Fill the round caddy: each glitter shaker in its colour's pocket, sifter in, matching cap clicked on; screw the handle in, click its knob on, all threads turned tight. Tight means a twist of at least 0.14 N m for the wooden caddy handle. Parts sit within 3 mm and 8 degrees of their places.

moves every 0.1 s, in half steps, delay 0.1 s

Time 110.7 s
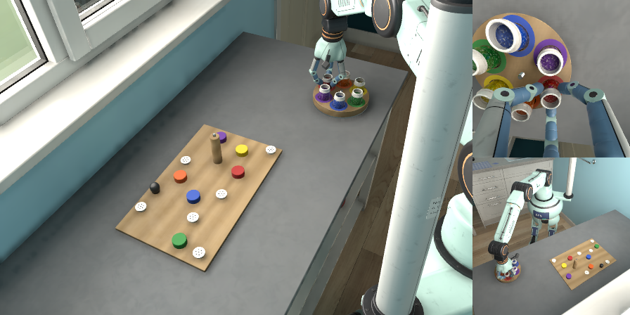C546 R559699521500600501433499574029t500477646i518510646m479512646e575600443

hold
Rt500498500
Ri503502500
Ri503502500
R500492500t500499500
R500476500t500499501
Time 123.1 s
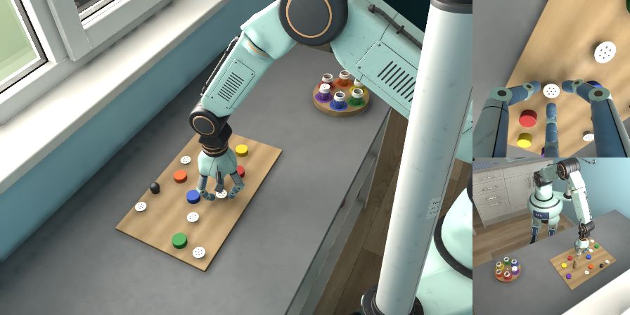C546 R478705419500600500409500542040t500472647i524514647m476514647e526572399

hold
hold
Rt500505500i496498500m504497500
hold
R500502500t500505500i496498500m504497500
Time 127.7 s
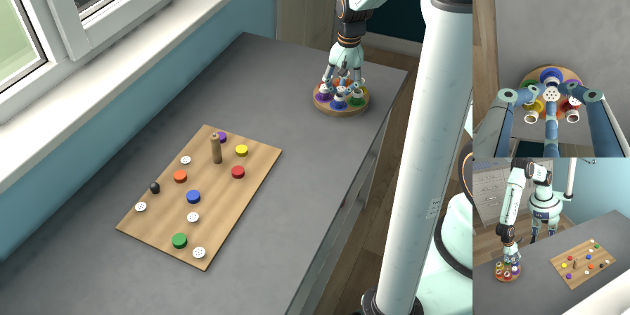C546 R565690498499600500433500574024t500480647i518510647m482510646e578571432

R500510500499500503500
R500510500
R500510500
R500508500
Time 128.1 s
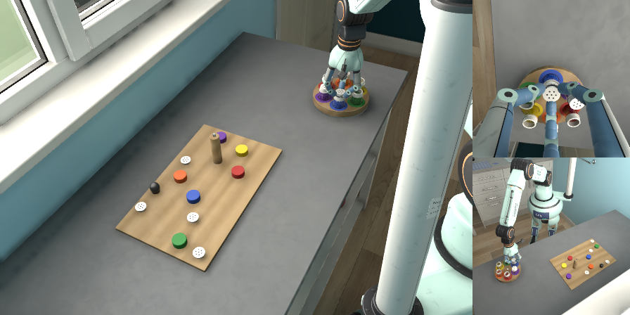C546 R564692498498600499433499574024t500480647i518510647m482510646e578572433

R500508500
R500510500
R500510500
Ri493497496m505498498
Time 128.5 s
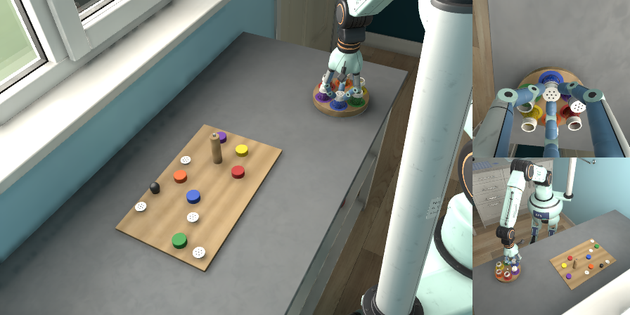C546 R564694498498600499433499574024t500481647i517510647m482510646e578573434

hold
hold
Ri494497498
Rt500502499i497498499m502499499
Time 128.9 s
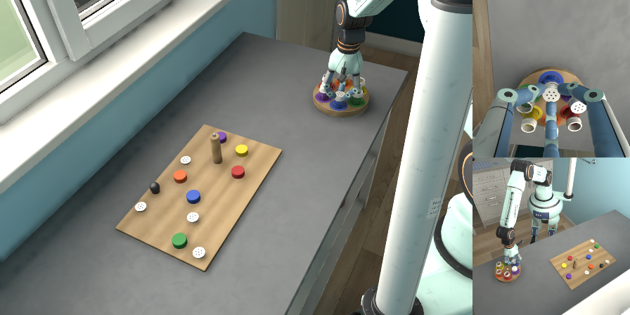C546 R564694498498600500433499574024t500481646i517510646m482510646e578574434

Rt500499500i500500501m499500500
Rt500497500i502501500m498501500
Rt500495500i504502500m496502500
Rt500493500i506503500m495504500
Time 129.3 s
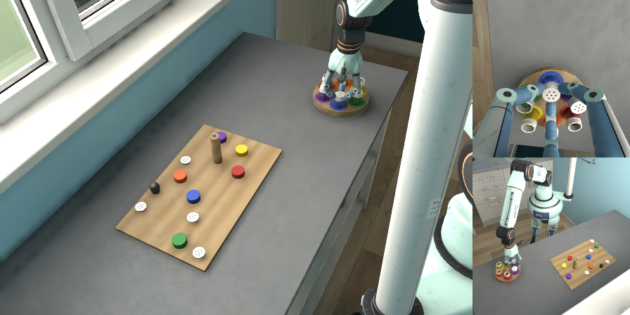C546 R564694498498600499433499574027t500479646i518511647m480511646e578574434

Rm496503500
hold
hold
R500492500
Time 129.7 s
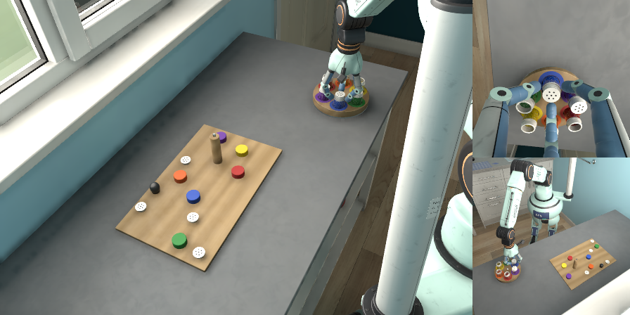C546 R564694498498600499433499574039t500472647i524514647m476514646e578574434

R497478499
R478468490500498500500
R447468478500496500500
R422472467500494500500
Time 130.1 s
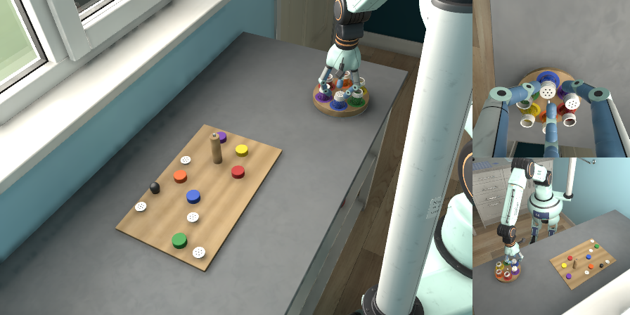C546 R561689496498600500432499573039t500472647i524514647m476514646e577571432

R409478460500492500500
R404480459500490500500
R401482458500490500500
R402484460500492500500
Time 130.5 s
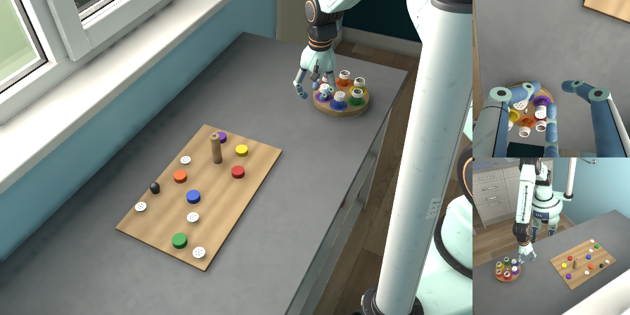C546 R541684488498600500428499569039t500472647i524514647m476514646e568566427

R401484458500492500500
R401484458500490500500
R403484457498492501500
R404486459498492501500
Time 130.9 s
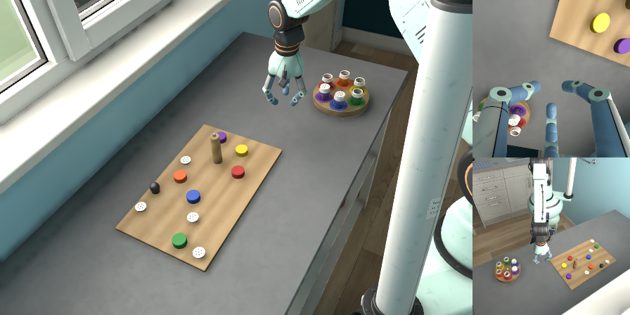C546 R517680478499600500423499564039t500472647i524514647m476514646e556565420

R402486460500490500500
R404486459500490500500
R404484459500492500500
R401484458500492500500
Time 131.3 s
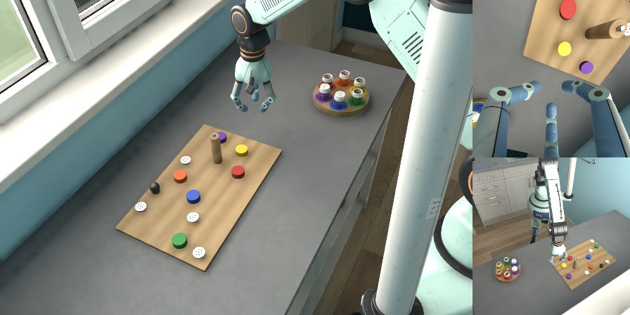C546 R499678470500600500419500559039t500472647i524514647m476514646e548566416

R401486458500492500500
R404490459500492500500
R404496459498490501500
R406508458499490503500
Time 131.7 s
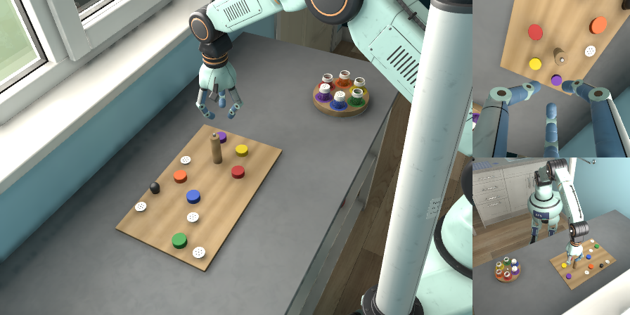C546 R477675461500600500416500553039t500472647i524514647m476514646e537572411

R409524460501492502500
R421542468500492500500
R433562472500492500500
R453572479501492502500
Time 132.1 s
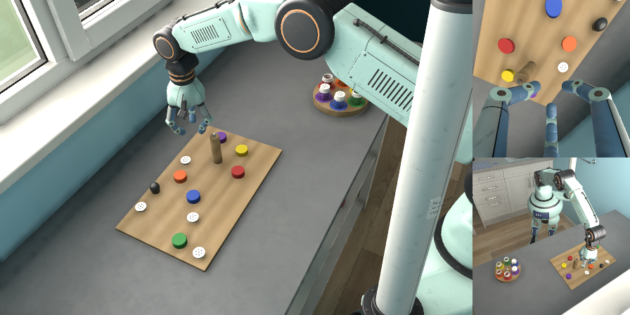C546 R457684453501600500412501547039t500472647i524514647m476514646e524589408

R471574487501494502500
R485560495501496502500
R495542499501496502500
R498524501
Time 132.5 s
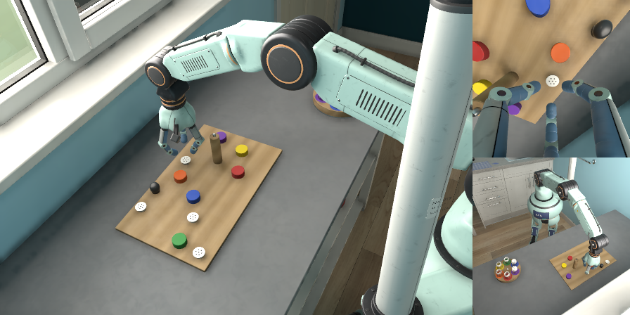C546 R453696451500600500410500544039t500472647i524514647m476514646e520598407

hold
hold
R500502500
R500512500
R498524501
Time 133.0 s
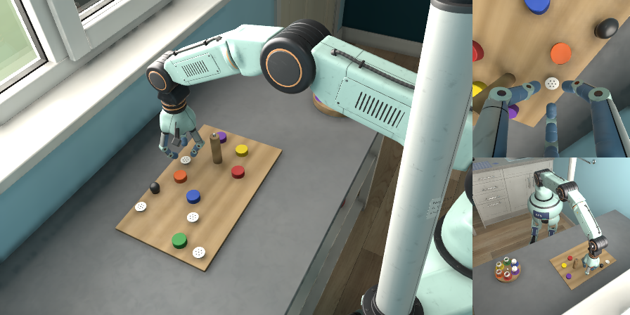C546 R453698451500600500410500543039t500472647i524514647m476514646e520600407

R498534501
R500536500
R500530500
R500520500
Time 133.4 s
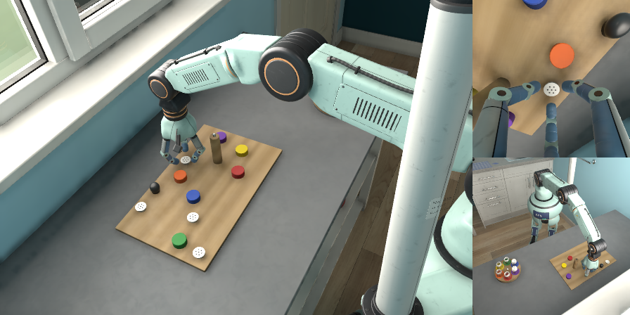C546 R453705451500600500410500543039t500472647i524514647m476514646e519607408

hold
hold
hold
Rt500505500i496497500m504498500
hold
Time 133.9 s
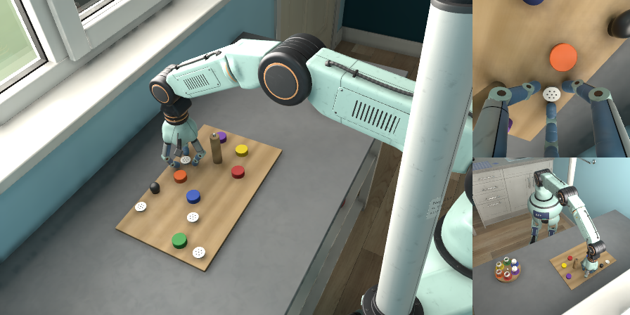C546 R452707451500600500410500543039t500472646i524514647m476514646e519607408

Rt500505500i495497500m504498500
Rt500505500i495498500m504498500
Rt500505500i495498500m504498500
Rt500505500i495498500m504497500
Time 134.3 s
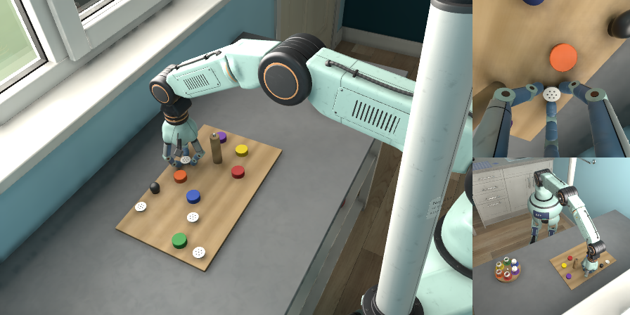C546 R453707451500600500410500543029t500478647i519511647m480512646e519607408

Rt500501500i499499500m501499500
Rt500503498i494497497m505497497
R500494500t500504498m506497497
R500476500t500506498i493496497m507496497
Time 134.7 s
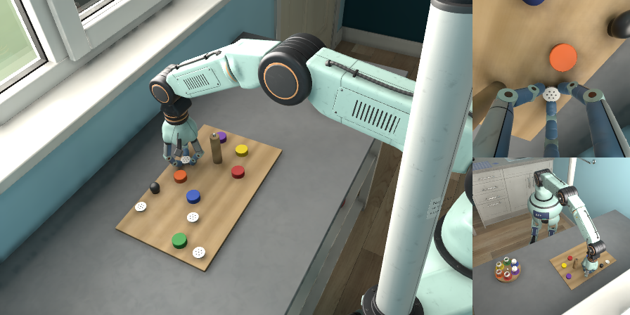C546 R453706451500600500410500543024t500480646i517510647m482511646e519607408

R503448501500496500500
R506420503500492500500
R517406506499490498500
R530404512499488498500
